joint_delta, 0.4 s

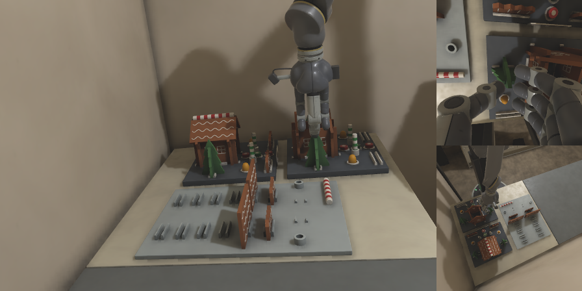R joints -7 35 -31 118 9 34 53, 496 -207 130, -1 -16 -99, -12 -98 16, 13, tips 0 -19 176, 30 16 178, 0 17 178, -30 16 178. Torso joints 884. Base. Camera 650 856 446, 9 -95 -30, -99 -5 -13

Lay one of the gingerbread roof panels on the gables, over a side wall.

R470466513483447547448501t500500499i500500500m500500500r500500500 B500500500
